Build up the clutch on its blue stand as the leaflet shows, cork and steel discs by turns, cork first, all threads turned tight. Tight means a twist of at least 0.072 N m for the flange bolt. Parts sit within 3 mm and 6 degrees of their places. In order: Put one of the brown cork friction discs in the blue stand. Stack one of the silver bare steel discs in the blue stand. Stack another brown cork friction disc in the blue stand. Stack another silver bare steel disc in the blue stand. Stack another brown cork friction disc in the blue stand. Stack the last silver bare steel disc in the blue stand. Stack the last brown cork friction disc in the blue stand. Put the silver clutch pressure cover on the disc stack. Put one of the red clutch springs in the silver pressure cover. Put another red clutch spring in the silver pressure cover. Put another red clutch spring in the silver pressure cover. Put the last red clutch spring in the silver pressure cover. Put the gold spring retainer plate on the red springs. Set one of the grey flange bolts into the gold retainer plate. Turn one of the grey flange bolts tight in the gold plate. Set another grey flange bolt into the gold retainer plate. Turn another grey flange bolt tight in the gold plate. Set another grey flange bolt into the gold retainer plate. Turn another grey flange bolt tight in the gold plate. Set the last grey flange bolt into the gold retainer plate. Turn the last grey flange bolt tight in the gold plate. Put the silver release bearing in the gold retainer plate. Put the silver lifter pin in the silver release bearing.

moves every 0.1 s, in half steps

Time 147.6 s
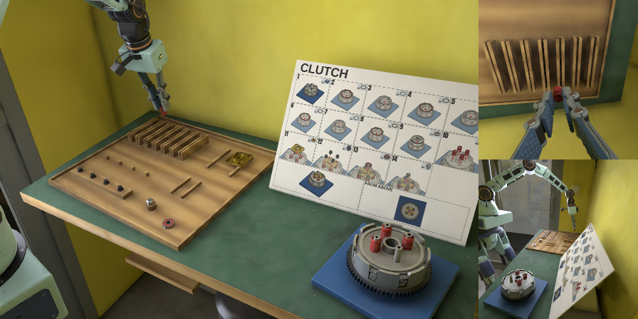C533 R443621515509596525408499539016e411511425

R566484417498520499500
R566486415498518499500
R563484418498518499500
R565484419498518499500
R565486419498518501500
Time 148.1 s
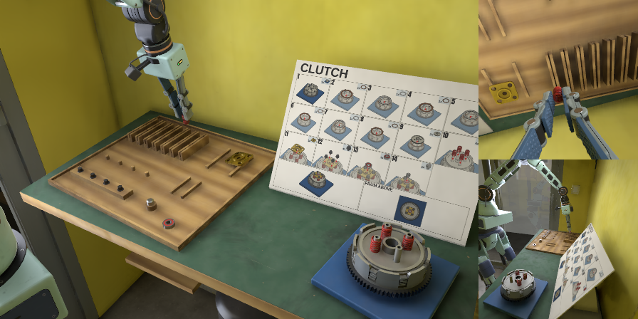C533 R461617493514596523416499555016e416499414

R566486417498520501500
R566484417498520499500
R566484417498518499500
R566484417498518499500
R568484418500520500500e513482468
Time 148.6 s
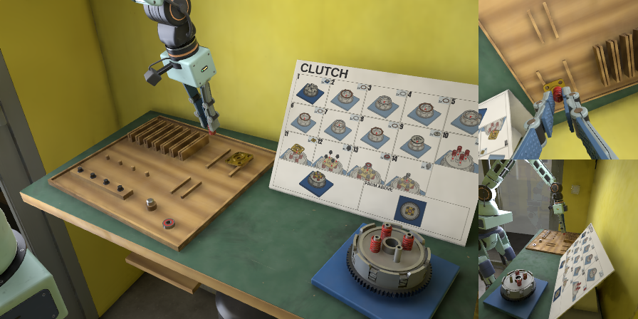C533 R479613470517597519428499569016e422491404

R565486419500520500500
R563486420498518499500
R565486419498518499500
R568490416498518499500
R568492418500518500500
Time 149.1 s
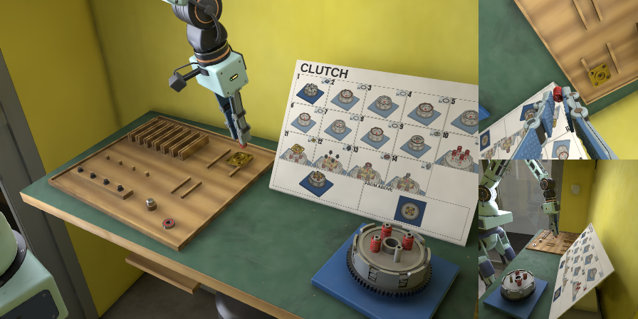C533 R497609447520597516441499581016e428487395

R569496420500518500500
R569498420498520499500
R569498420498520499500
R569498420500518500500
R569500420500518500500
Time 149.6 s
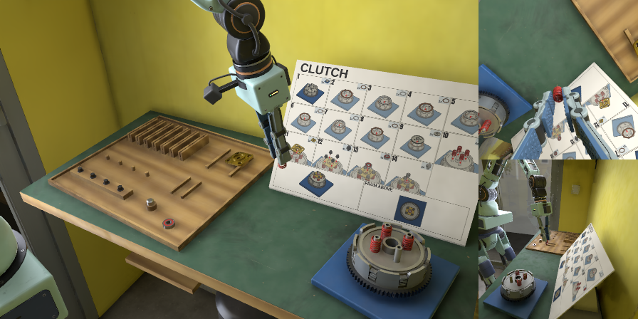C533 R517608425522597512456499590016e437487390

R569500420498520499500
R569498422498520499500
R569498422501518498500e538512492
R570498416501518498500e540516491
R569498420501518498500
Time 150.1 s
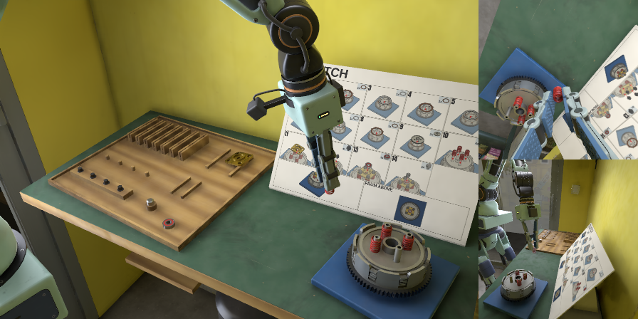C533 R534608406524597508471499596016e447490387

R570498418498518499500
R569500420498518499500
R562506429501516498500
R553514438501514498500
R541520452501510498500
